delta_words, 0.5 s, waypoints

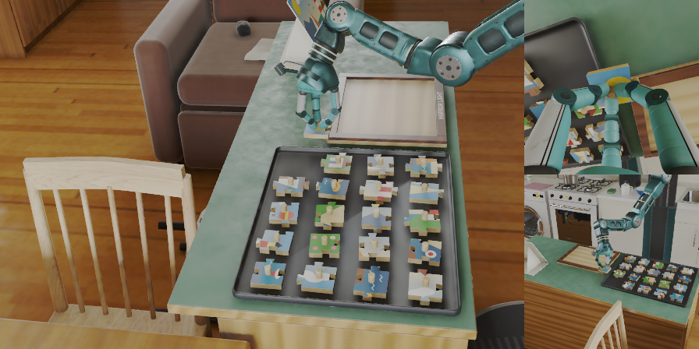R 69 804 1350, -1 100 1, 83 1 55, 8, tips 0 -12 152, 11 6 152, -10 6 152. Base. Camera 879, -4 57 82, 100 7 0

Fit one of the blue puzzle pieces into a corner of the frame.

R right 80 down 7 away 59 ccw 1 tipright 1 close 8t500507496i493495496m508496496 B500500500
